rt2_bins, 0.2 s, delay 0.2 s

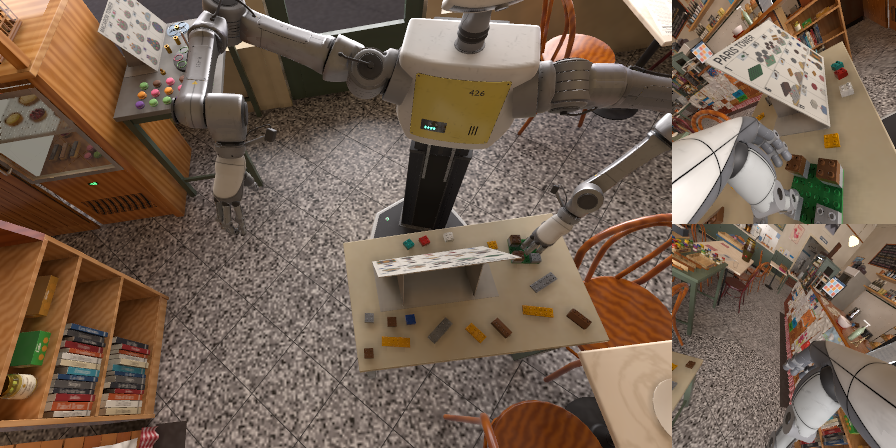R 503 -439 556, 0 0 -100, 100 0 0, 104, tips 9 -10 133, 25 112 135, 6 113 135, -11 113 131. L 210 361 92, 0 0 -100, -81 59 0, 40, tips 14 -22 134, 26 -78 135, 7 -78 135, -11 -43 71. Base. Camera 834 -46 1268, -42 -21 -88, -26 96 -11

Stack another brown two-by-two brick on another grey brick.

0 128 128 128 128 128 128 0 128 128 128 128 128 128 128 128 128 128 128 128 123 133 128 129 127 157 158 128 128 128 128 128 128 128 128 128 128 128 128 128 128 128
